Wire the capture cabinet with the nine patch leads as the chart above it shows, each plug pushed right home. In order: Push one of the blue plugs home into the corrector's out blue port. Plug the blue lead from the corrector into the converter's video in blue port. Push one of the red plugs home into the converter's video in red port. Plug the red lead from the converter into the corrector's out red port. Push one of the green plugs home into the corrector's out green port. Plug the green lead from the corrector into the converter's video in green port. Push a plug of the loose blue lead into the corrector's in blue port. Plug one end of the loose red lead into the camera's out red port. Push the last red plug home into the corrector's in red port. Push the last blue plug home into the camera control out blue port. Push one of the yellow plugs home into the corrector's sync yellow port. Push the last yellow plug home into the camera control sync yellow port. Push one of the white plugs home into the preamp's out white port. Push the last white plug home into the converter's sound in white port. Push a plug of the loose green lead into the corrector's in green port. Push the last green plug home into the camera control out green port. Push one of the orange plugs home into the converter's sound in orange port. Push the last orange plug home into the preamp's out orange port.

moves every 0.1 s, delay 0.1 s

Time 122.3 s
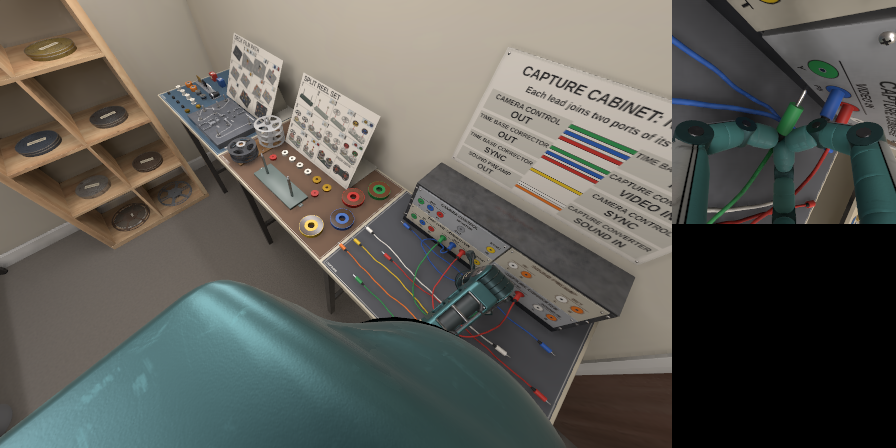C557 R614682302568573494555443439003t500485637i509505635m497502636e532645258

hold
hold
R503499503503500498500
R506498506505499497500
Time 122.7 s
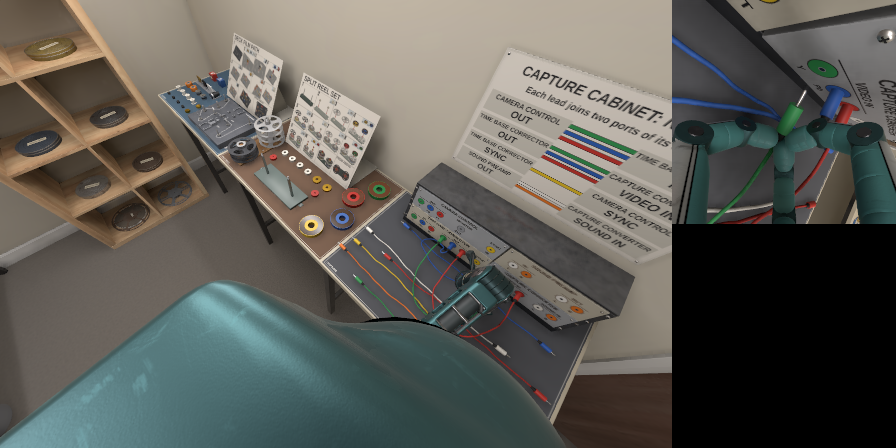C557 R614681302569572495555444438003t500485637i509505635m497502636e531645257

R507498506
R507499506501500499500i496498498
R506500506t500506497i495497497m507496495
R506500505t500506496m508495494
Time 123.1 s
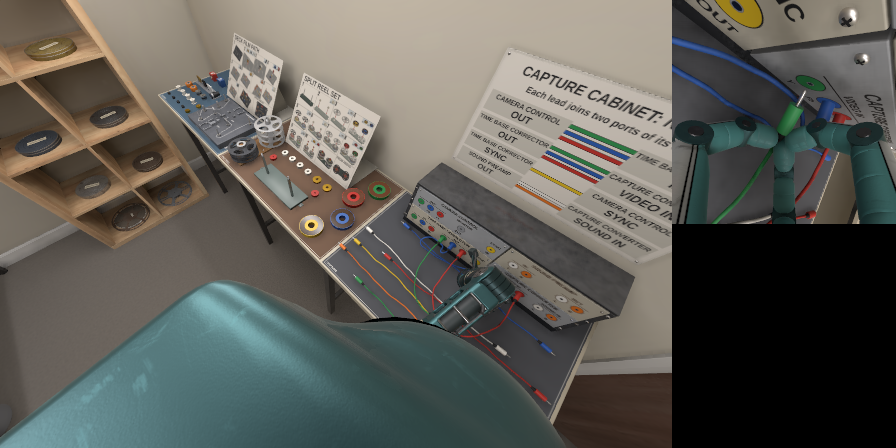C557 R617681305571571498554445436003t500485637i509505635m497502636e533644258

R504499504t500506497m507496495
R502498503i496498497
R500497503501499499500
R499496503502498498500t500507496i495497497m508496494
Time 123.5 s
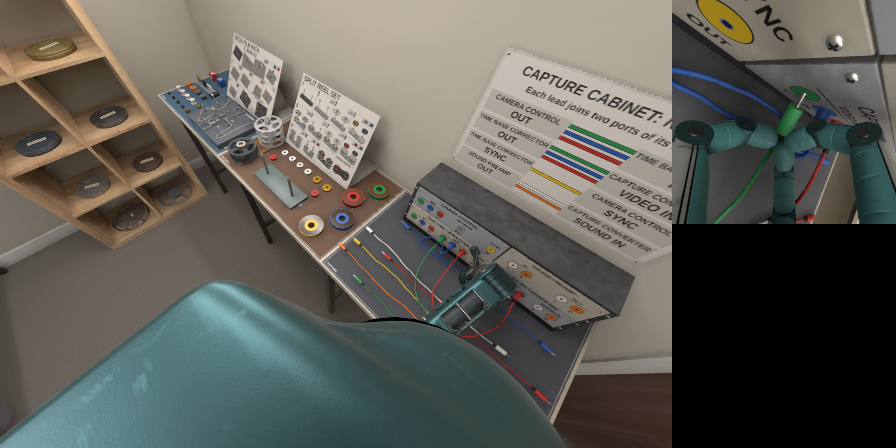C557 R618681306571571498554445436002t500485637i509505635m497502637e534644259

R498495503502497498500i494497496m509495493
R498493504502497498500
R498493504502497498500t500508495
R498493504502497497500
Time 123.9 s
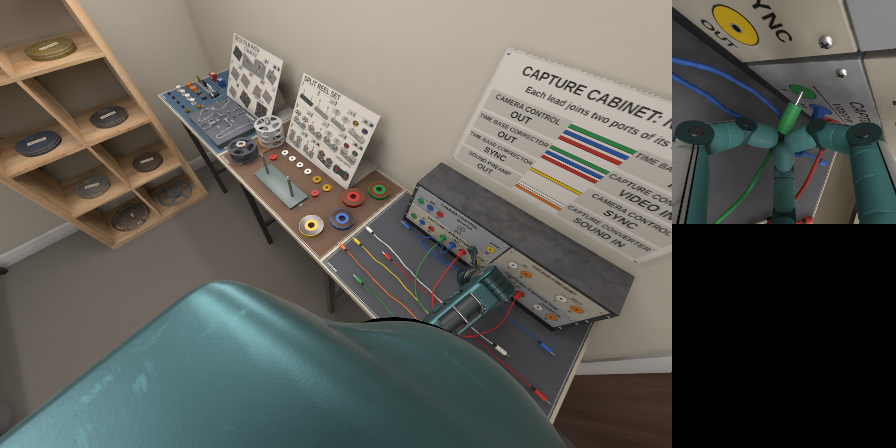C557 R616678307572569503555445437002t500485637i508505635m497502637e531645258

R499493504502497497500
R499493505503497498500i494496495
R501495506502498498500
R503497505
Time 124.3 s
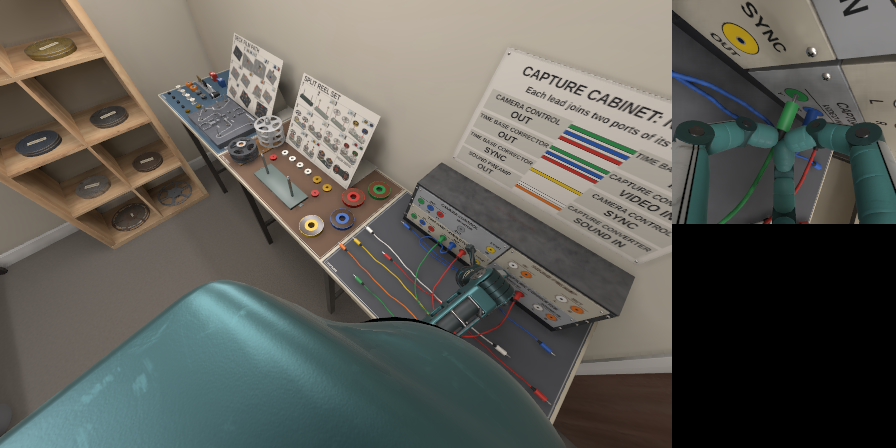C557 R616676308574566508556445438002t500485637i508505635m497502637e530645257

hold
hold
hold
R501499501
R500499500502499499500t500505496i497498497m504498495
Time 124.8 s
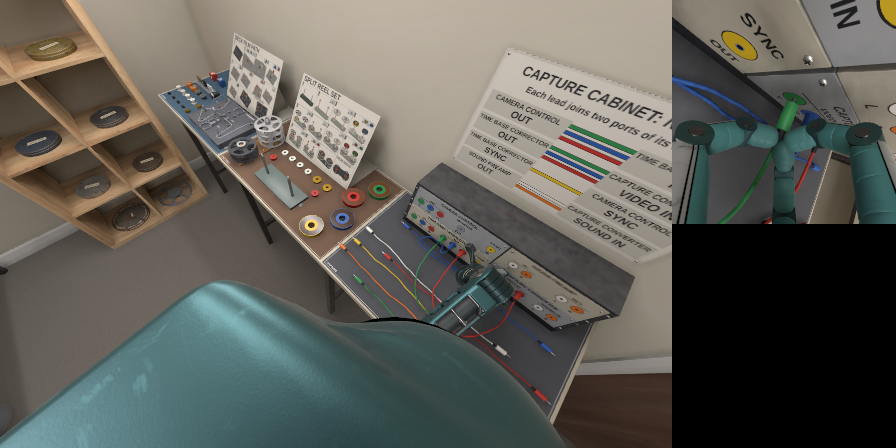C557 R616676308575566508556445438002t500485637i508505635m497502637e530645257

R501500501507493496500t500500498i503502500m494503499
R501501502511487492500t500497499i507504501m488507500
R501502502514485490500m488507500
R501503502515484490500t500496500m489506500
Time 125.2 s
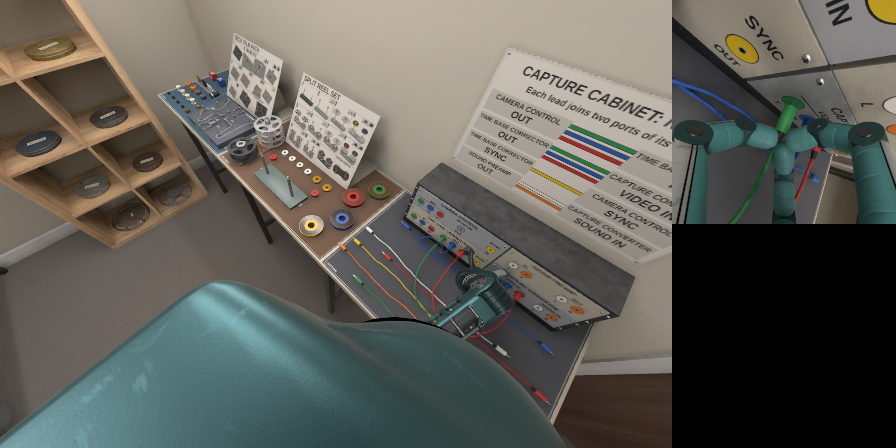C557 R616676310578556529560448439014t500483636i513508636m488507636e525647251

R502503503515484490500t500498500m495503500
R502502504514484489500
R502502504514484489500m500500501
R504502504514485489500t500503500i498499500m501499501
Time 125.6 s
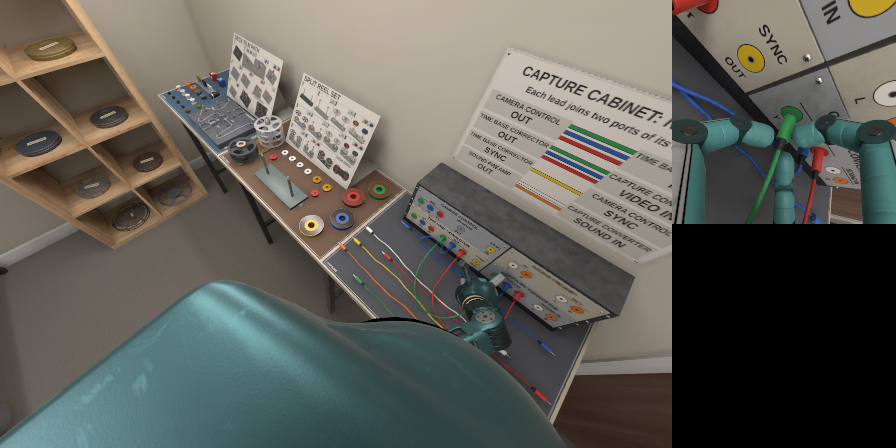C557 R617676312574535557566451443021t500481636i515509636m483510636e523648247

R505500505512490490500t500502500i498499499m501499500
R505500505509496491500t500506497i492495495m507496496
Rt500504500i496498500m503498501
R503501505501499498500i497498501
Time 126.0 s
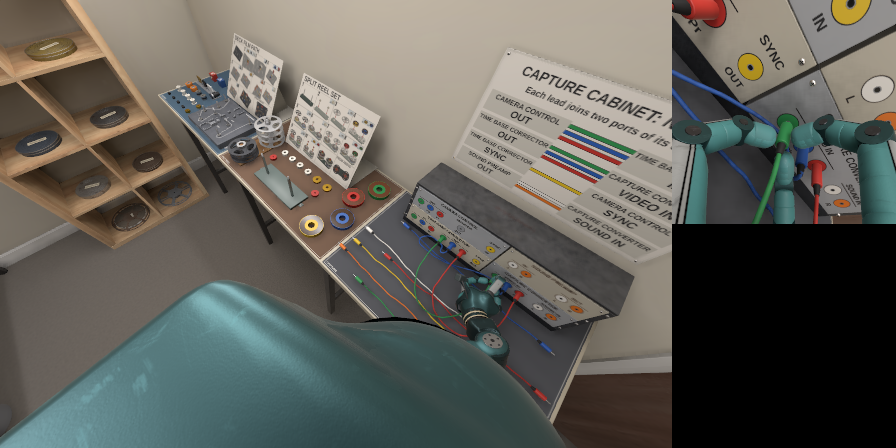C557 R618676313573518566565451442011t500486635i511506634m487507634e524648247

Rt500498502i503501503m501499503
Rt500497501i502501501m502499502
Rm503498501
Rm503498501
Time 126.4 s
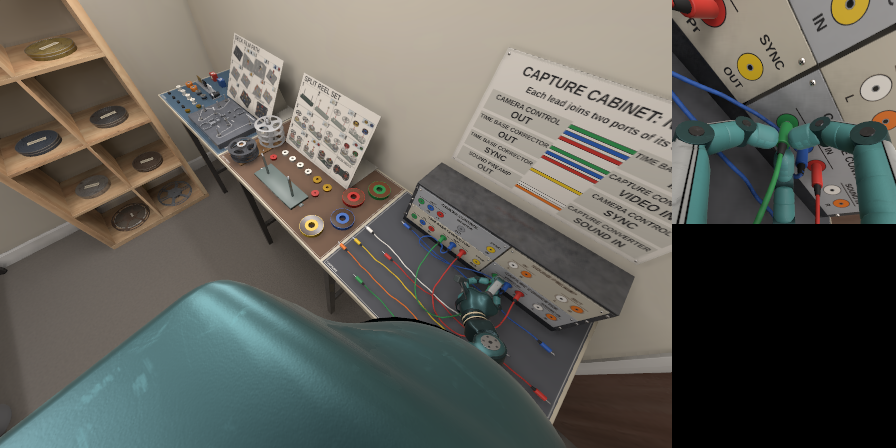C557 R618676313573517566565451442013t500484637i512507637m488507636e525648247

Rm503498501
Rm503498501
Rt500504498i496497497m503498498
R502499505t500512493i486492489m512493490
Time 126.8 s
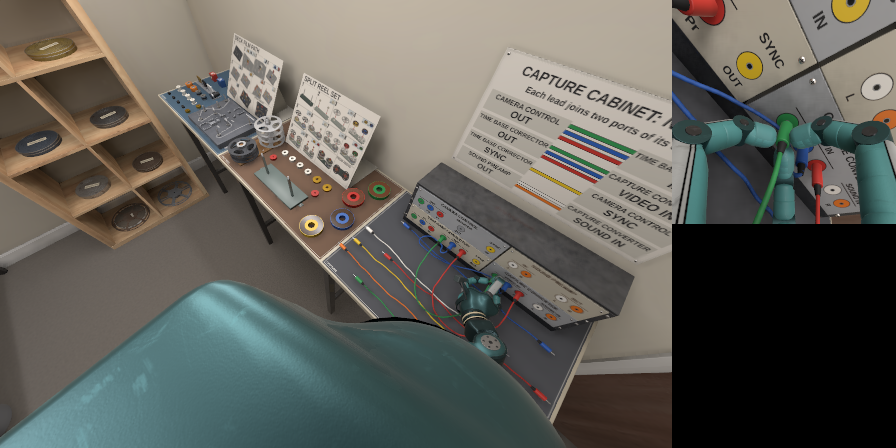C557 R618676313573517566565451442012t500483637i513507637m490506636e525648247

Rt500518487i478487480m520488480
Rt500519486i476486477m522487478
Rt500518486
R502501505
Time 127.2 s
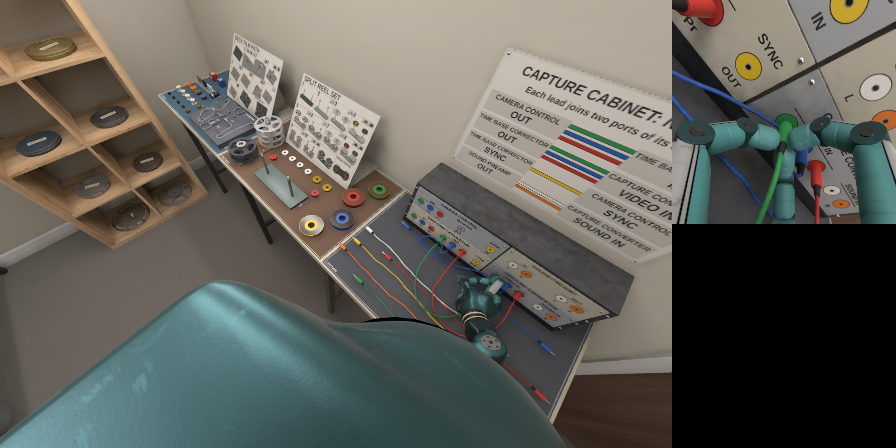C557 R618676313573517566565451441008t500487635i511507636m491505634e525648247

R503501506i476486476m522487478
R504501507t500518485
R506501509
R508501511
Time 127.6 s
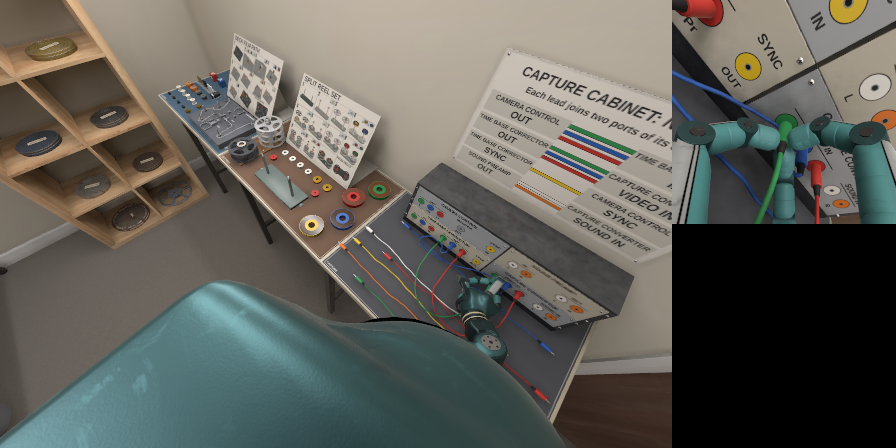C557 R619676313573517566565451441008t500487635i511507636m491505634e526648247

R509502512
R511502513
R511502513
R511502513
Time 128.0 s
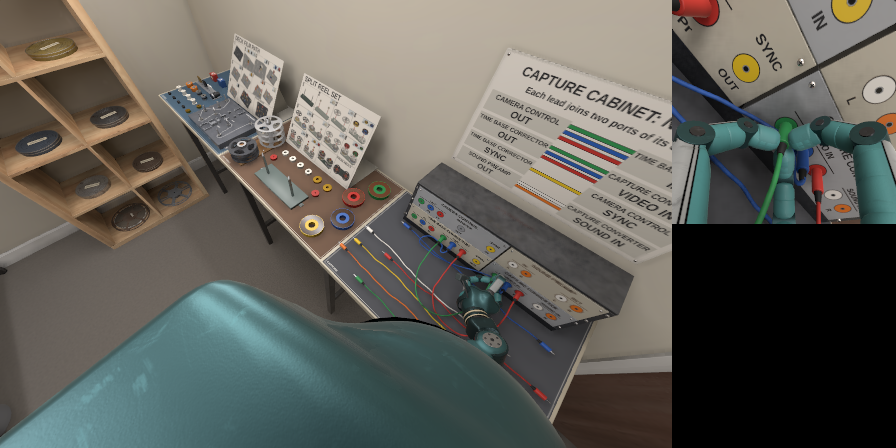C557 R620676315573517566565451441008t500487635i512507635m491505634e528647248

hold
R511502513
hold
hold
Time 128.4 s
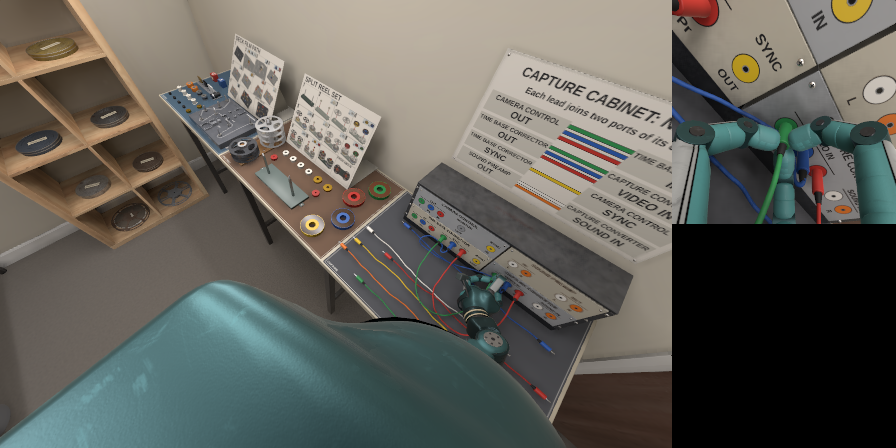C556 R621676315573517567565452441008t500487635i512507634m491505634e529647249

R506501509
R503501506t500518487i476486479m522487480
R501501504t500512491i482490486m516491487
R500500503t500501497i495497496m502499497
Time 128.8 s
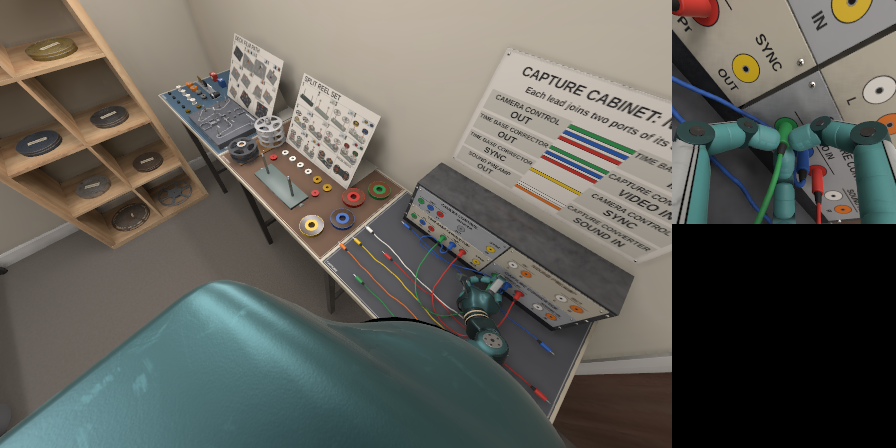C557 R619676314573517566565451441008t500487635i511507635m491505635e526647247

R500500503t500493501i506503501m491505501
R499500503t500492502i508504502m489506502
R498499502t500492502i509505502m488507503
R497499498t500496501i505503502m491505503
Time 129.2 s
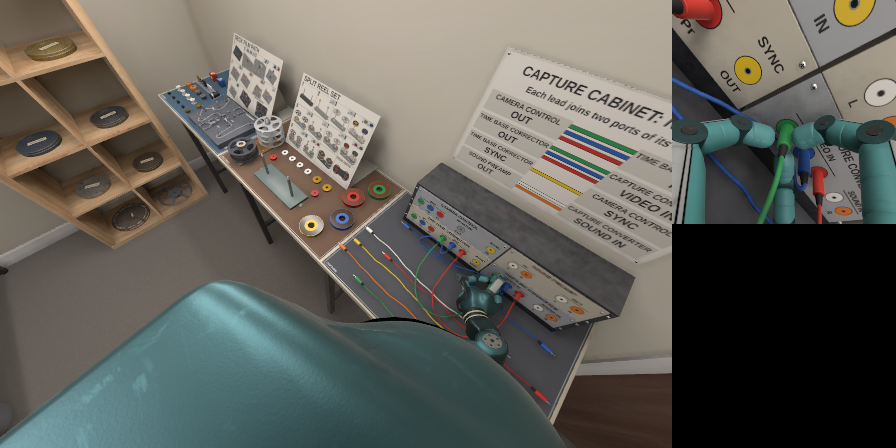C557 R618676314572517567565451442026t500478636i518511636m482511636e525647246

R493499493498500501500t500499500i501501500m494504502
R488499488497500503500
R483497484495500506500t500501500
R481494482493499506500t500497500i502501500m498501500
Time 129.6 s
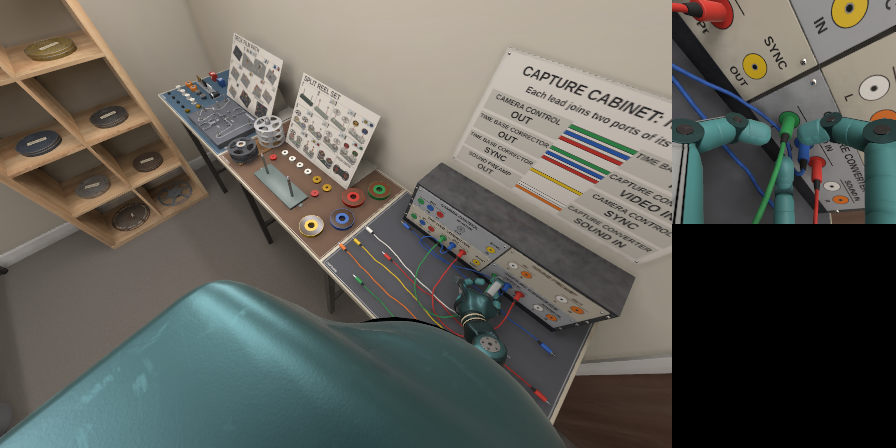C557 R613676309571524566568452444030t500478636i519511636m477513637e520648245

R484489487491496495500t500491500i507504500m496502499
R488484493490491482500t500487504i512507505m492505504
R487480498488486472500t500486509i515509512m488507512
R482478501485482466500t500483515i514508514m489506513
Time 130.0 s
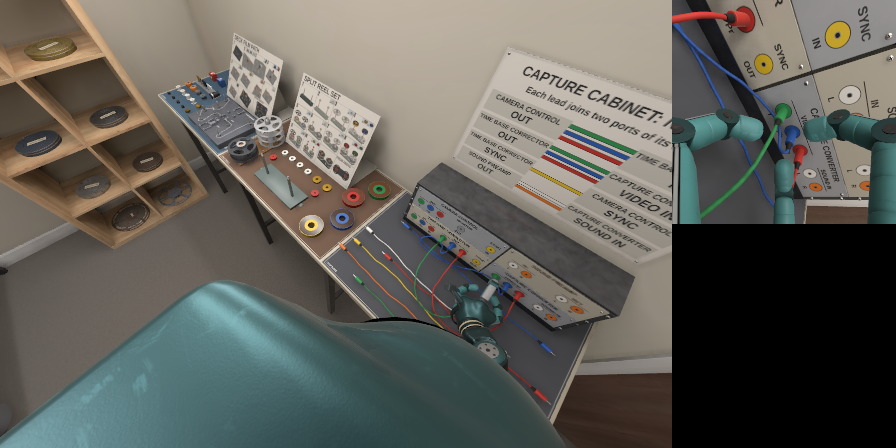C557 R606668305566517573556425466057t500464643i532518644m468519645e514649243

R477479505483479465500t500482512i516509511m484509511
R475481509482477466500t500481507i516509506m484509506
R474485513482476468500t500482502i517510502m482510502
R474488516482475469500t500482500i517510501m483510501
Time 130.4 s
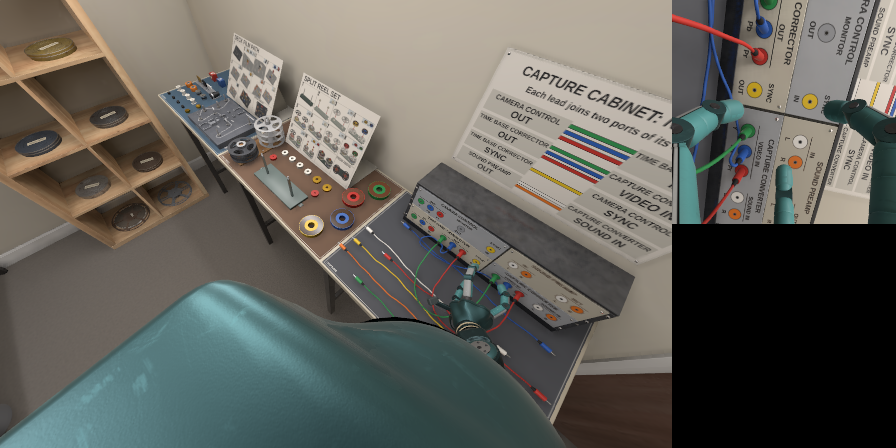C557 R594660310544510589517401503101t500441653i551529653m449529653e510649242

R474490518483474471500t500481500i517510500m483510500
R473491520484473472500t500482500i517510500m484509500
R472493521484473472500t500484499i514508499m486508499
R473495522484473472500t500490499i509505499
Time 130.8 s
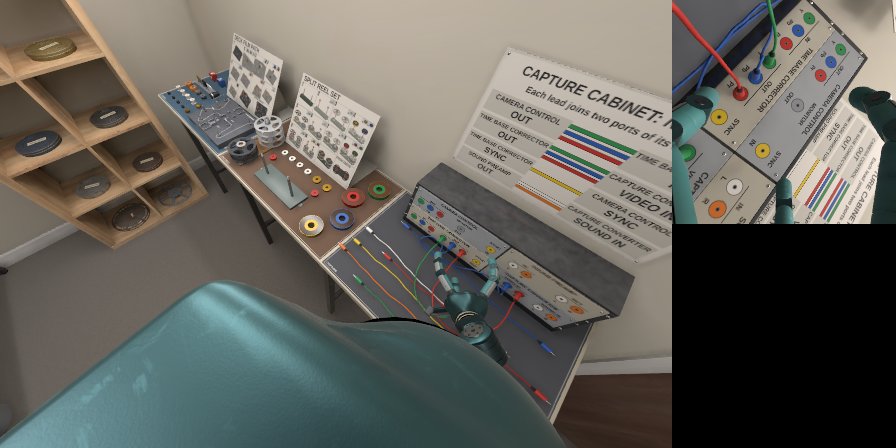C557 R582657319513522597468408525146t500419652i571541653m430541653e511649243

R473496523485472473500t500494500
R474497524485471474500
R475498524485471475500
R476499524486471476500
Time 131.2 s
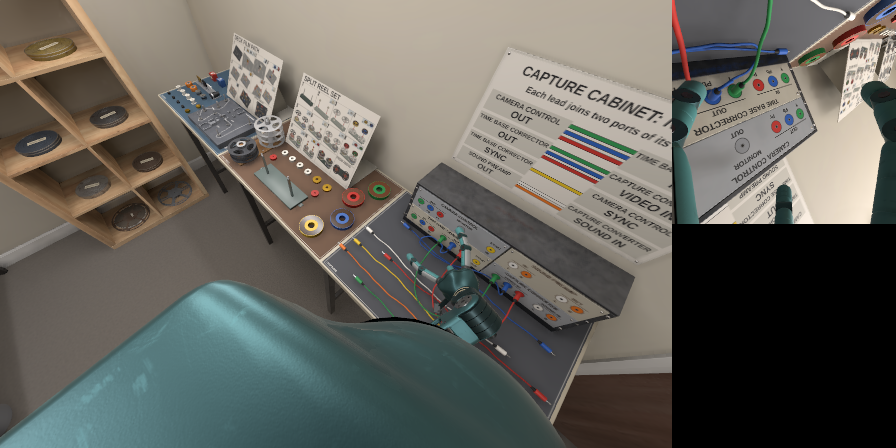C557 R571656328487541590431431522148t500415653i573542652m427542652e517649247

R476500524486471476500t500501500
R477501524486470475500
R478502524485470476500
R480503523484471477500
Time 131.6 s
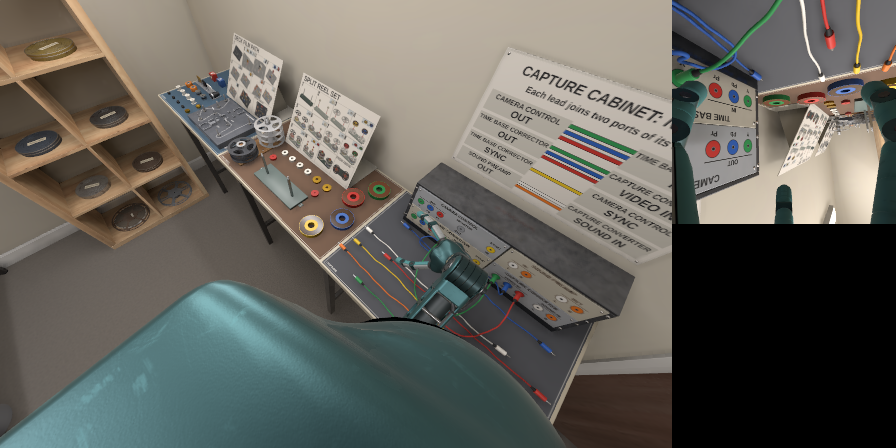C557 R561657338471567568407464496148t500416653i573542652m427542652e522647257

R482504522484471478500
R484505522483471478500
R488507520482473479500
R491508518481474481500
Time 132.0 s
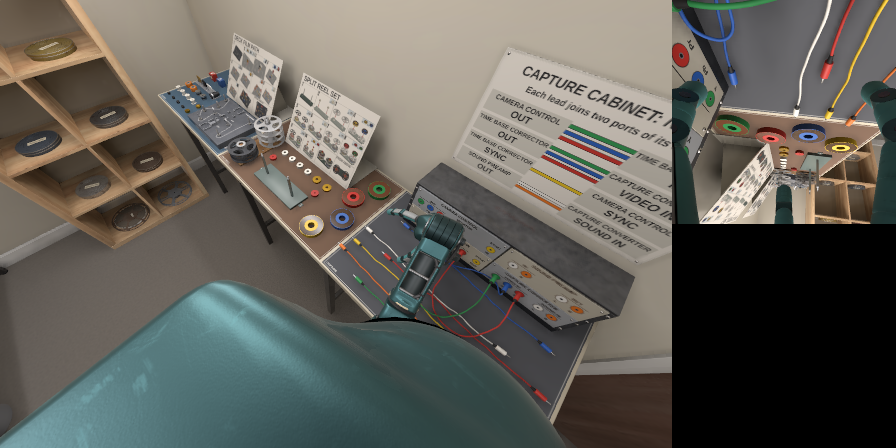C557 R553661347476592531410491457148t500416653i573542652m427542652e525642271

R494508515480476484500
R497508512479478486500
R500507508482483490500
R501505505487488493500
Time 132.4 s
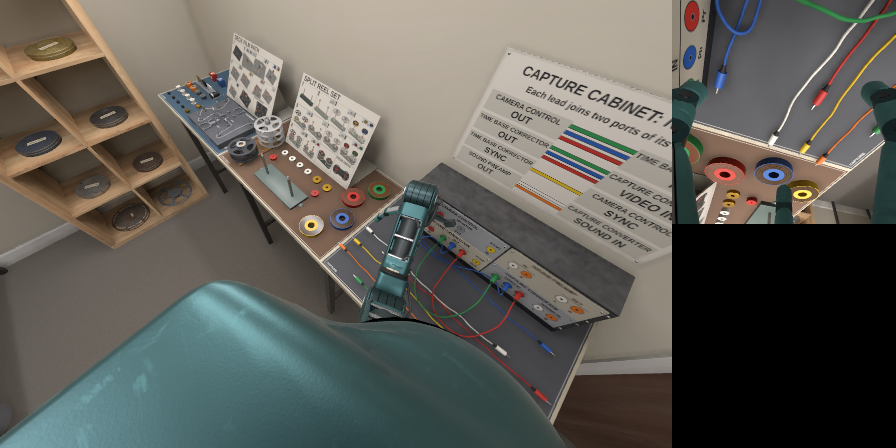C557 R553664351490599497425491435148t500416653i573542652m427542652e525636285

R501502502493493496500
hold
R500500500
hold
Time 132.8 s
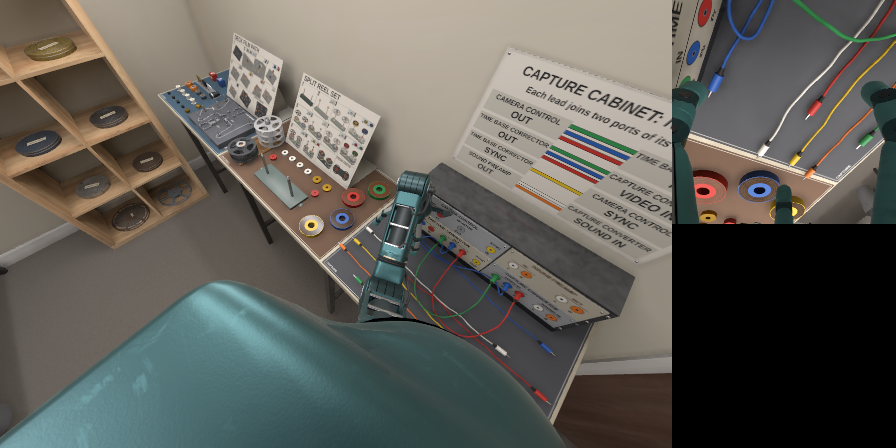C557 R553665351492599493427490432148t500416653i573542652m427542652e525634287

R501503500
R502515498
R504527497
R505533496
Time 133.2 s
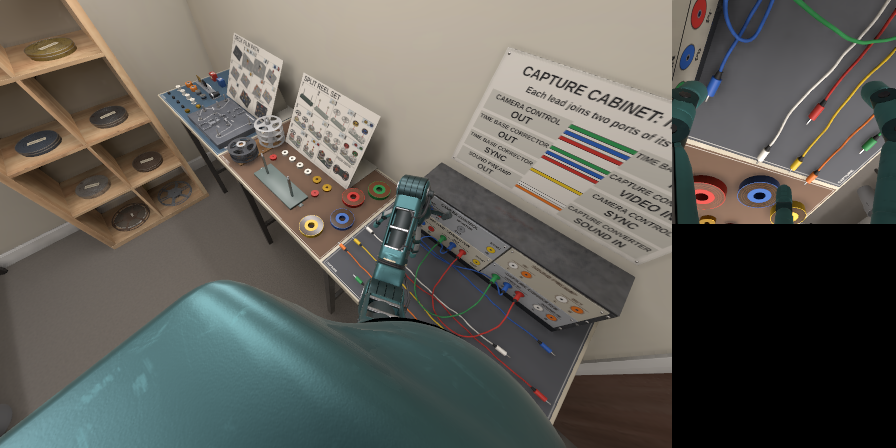C557 R554671351492599493427490432148t500416653i573542652m427542652e524636285

R505532497
R503526498
R502518500
R501511501
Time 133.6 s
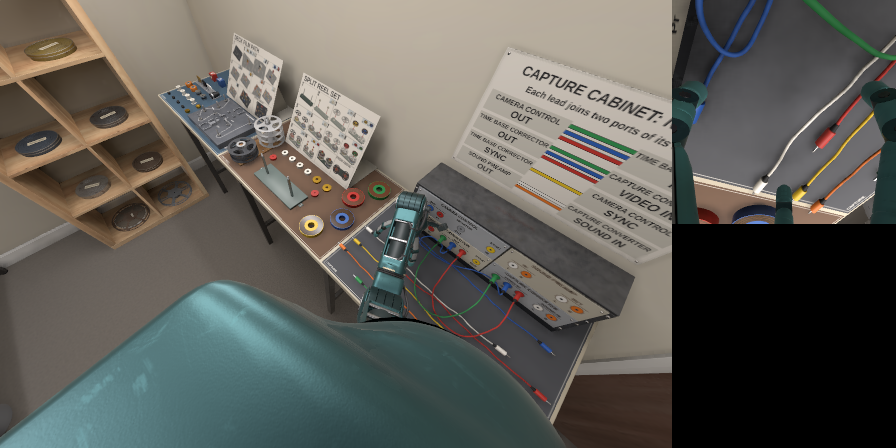C557 R555682350492599493427489432148t500416653i573542652m427542652e524638282

R500506501
R499503499
R497501498
R492500494
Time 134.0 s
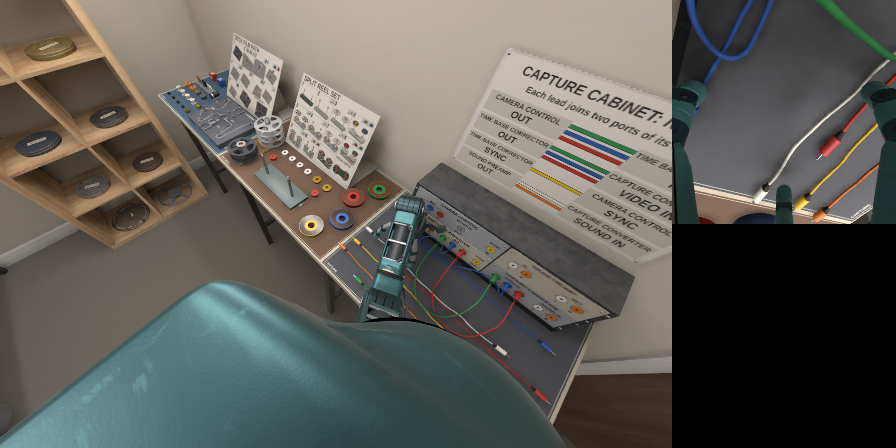C557 R555684350493600494427490432148t500415652i573542652m427542652e523638281

R487500490
R483501487
R482500486
R482500486
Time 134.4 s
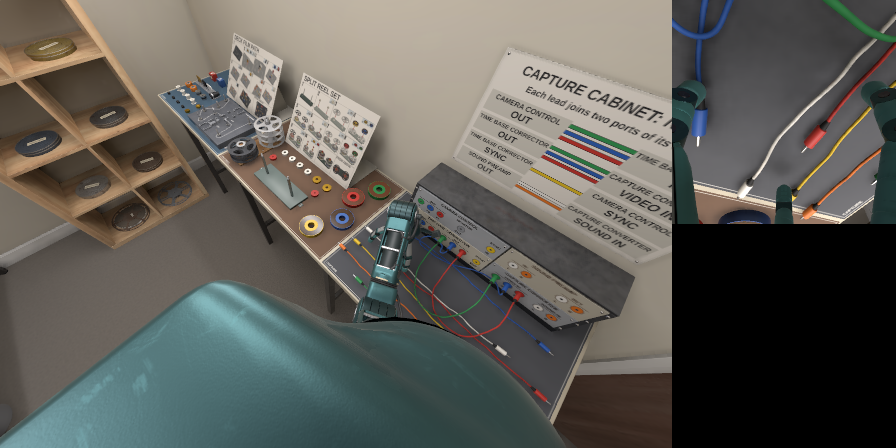C557 R548684344493600494427490432148t500415652i573542652m427542652e520641276

R483501488
R491501493
R499500499t500502500
R502498502
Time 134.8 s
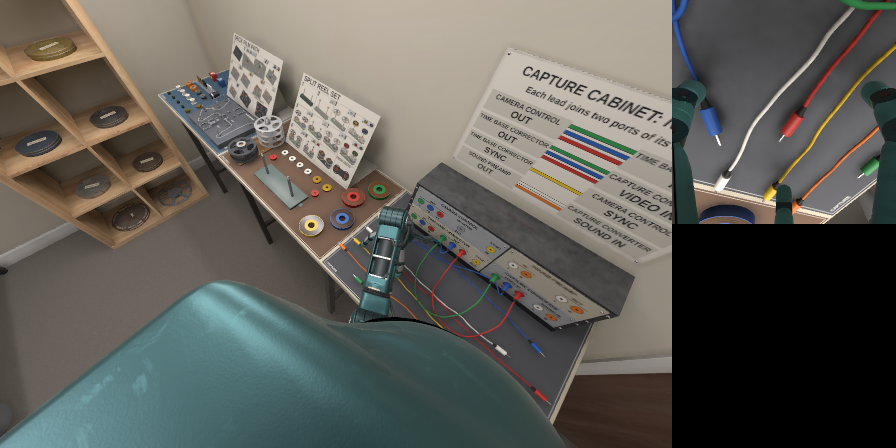C557 R544684342493600494427490432148t500416652i573542652m427542652e518643273

R501495501
R500489500
R500484500t500503500i497498500m503498500
R502487503t500509500i492495500m508495500
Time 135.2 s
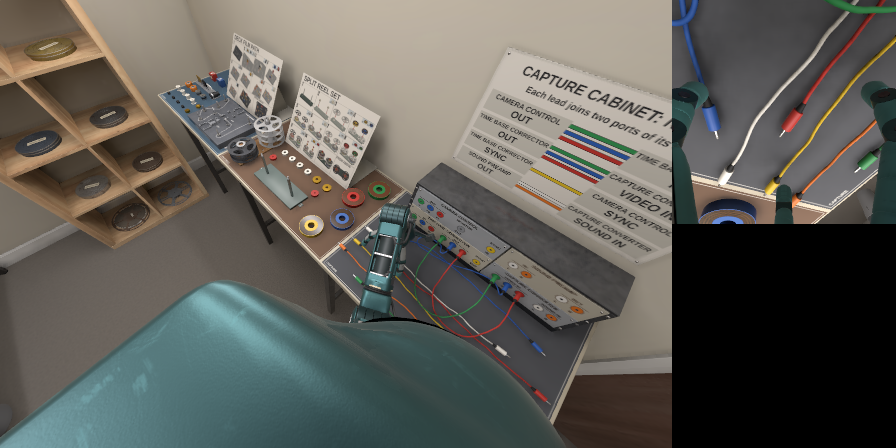C557 R545679342492599493427490432147t500419652i571541652m429541652e518642274

R503494506500499499500t500512500i489494500m511494500
R503498507t500510500i489494500m511494500
R502498507501499499500t500507500i490494500m511494500
R502498507502498499500t500505500i489494500m511494500
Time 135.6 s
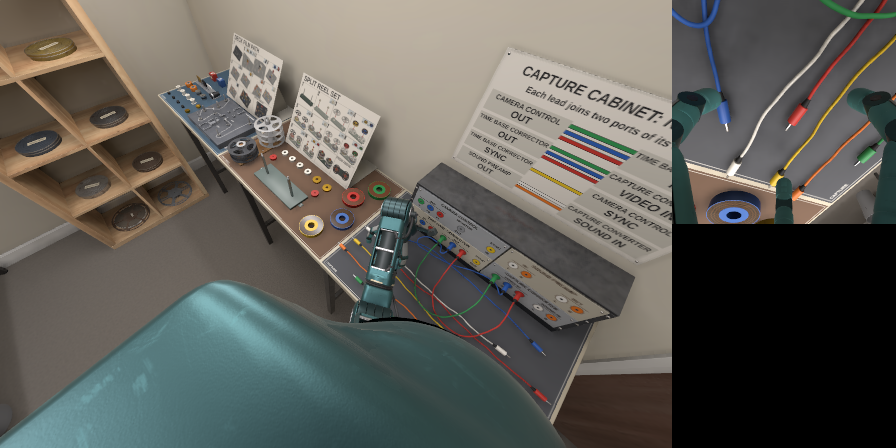C557 R546678344494600494428491431121t500430653i559534652m441534652e519641276

R503498506t500505500i489494500m511494500
R503498506501498500500t500506500i489494500m511494500
R503498506t500507500i489494500m511494500
R503498506501499499500t500508500i489494500m511494500
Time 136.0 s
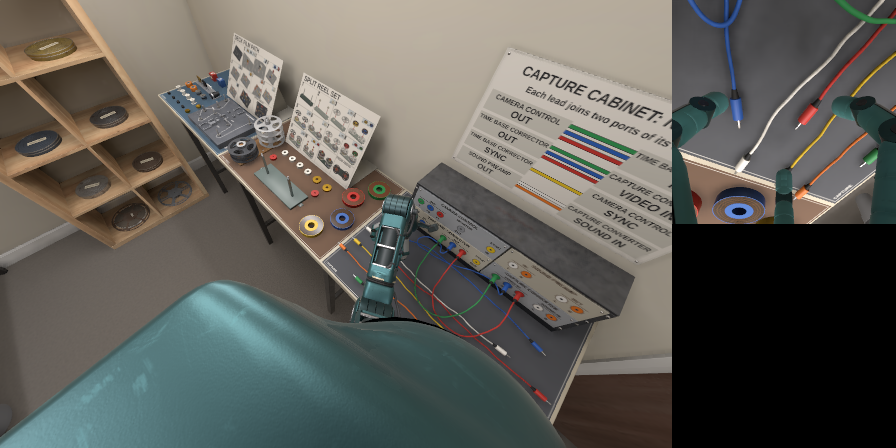C557 R547677347494600495430492429097t500437653i547527652m453527652e520640278

R503498507501499498500t500509500i490494497m511494497
R502498506501498499500t500509500i490494492m510494492
R502498506t500509500i490494488m510494488
R503499506501499499500t500510500i489494487m510494487
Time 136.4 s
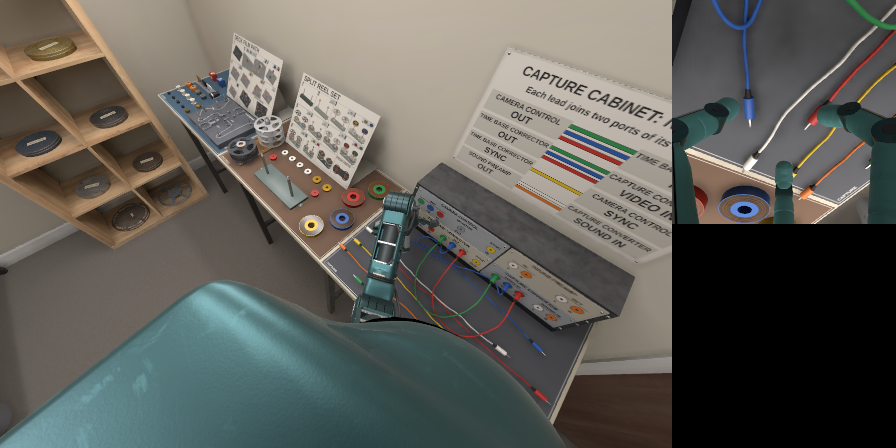C557 R548676350496600496431494428066t500449653i532518643m468518643e520639280

R503498506501499499500t500512495i490494491m510494491
R503498506501498499500t500512490i490494495m509495495
R503498507501498499500t500511487i492495499m508495499
R502498507t500511488i495497499m505497499
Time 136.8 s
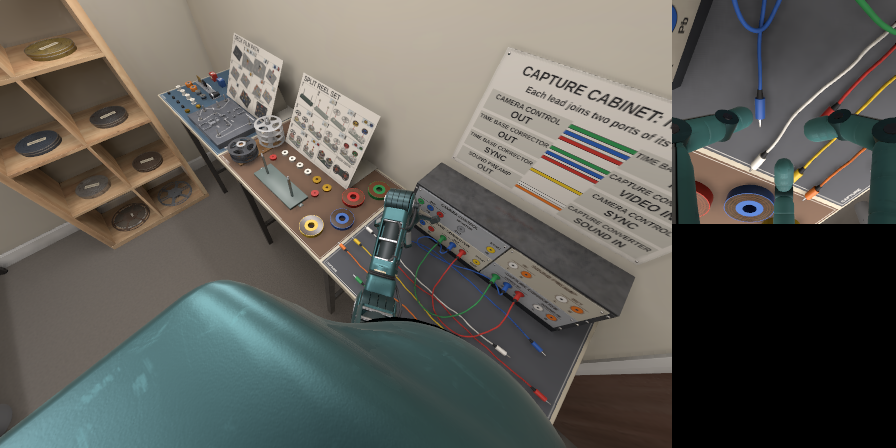C557 R549675353497600497433496426042t500463644i522513637m478513637e521639282

R502498506501499499500t500511493i497498500m504498500
R503498506501498499500t500509497
R503498506t500507499
R503498506501499499500t500505500
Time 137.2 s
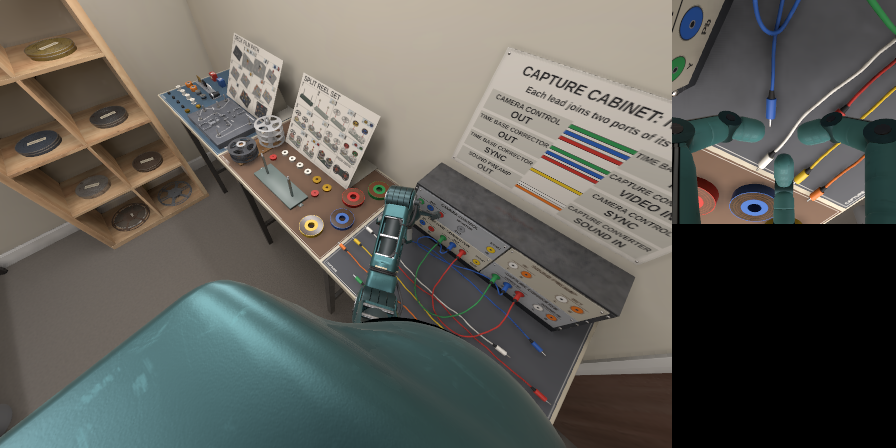C557 R550674356498600498434498425030t500474637i519511637m481511637e521637283

R503499506501498499500t500503499i499500499
R502499506t500504498i496498498m503498498
R502498506501499500500t500502500i499500500m501500500
R501498504t500501499i498499499m503498498
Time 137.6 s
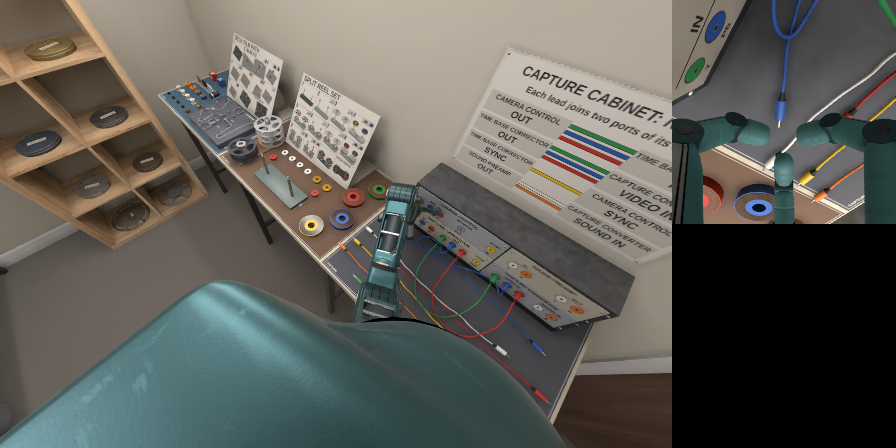C557 R551674358499600500436499423024t500479635i517510635m483510636e522636285

Rt500500501i502501501m499501501
R500500500
hold
R500501499t500497500i503502500m496502500
R501504494497502502500t500492500i507504500m492505500
R501508488495505505500t500487503i512507504m488507504
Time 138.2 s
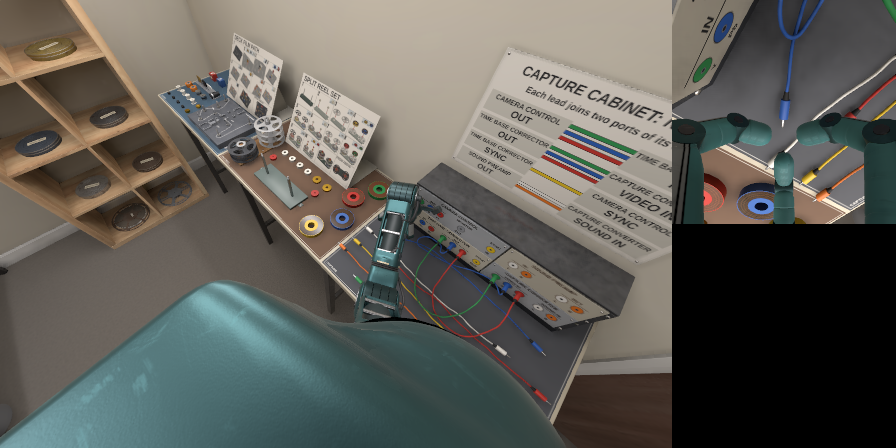C557 R552674358499600499436499423028t500477636i519511636m481511636e522636285

R501509486494506506500t500486509i515509512m485509512
R500509485493506506500t500486514i511506513m489506513
R500509486493506506500i509505511m491505511
R501510487494505505500m496502505
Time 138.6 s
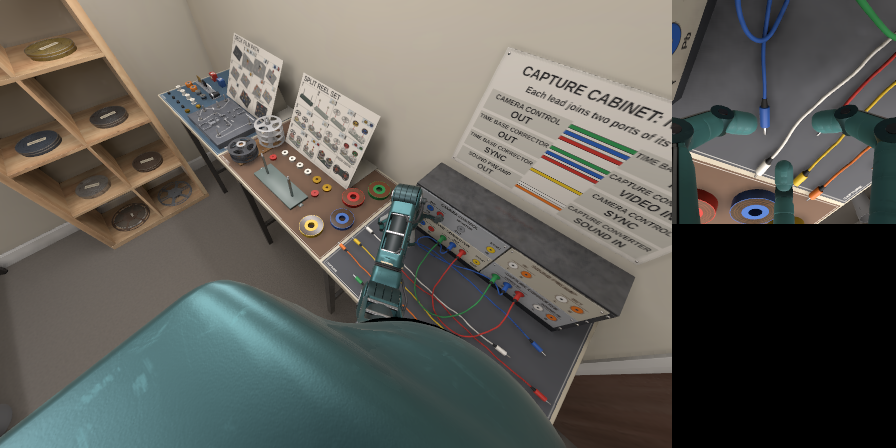C557 R551679351488599489429484431066t500459649i536521649m464521649e524636285

R501512492496503503500i502501502
R501514498
R501511500t500498500
R500507500t500499500
